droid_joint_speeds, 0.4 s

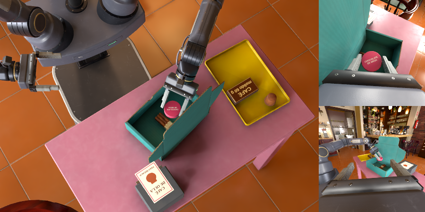R joints 41 -2 0 135 65 85 31, 320 -178 290, 43 90 -7, 90 -42 9, 110. L joints 53 69 84 101 103 -51 -10, 563 136 131, 42 -56 -71, -80 -60 0, 62. Torso joints 580. Base. Camera 1080 -129 1813, -31 13 -94, 44 90 -2

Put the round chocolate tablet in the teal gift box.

[0.00, 0.00, 0.00, 0.00, 0.00, 0.00, 0.00, 0.00, -0.50, 0.18, -0.16, -0.30, 0.01, -0.01, -0.16, 0.45, 0.001, 0.000, 0.000, 0.000]
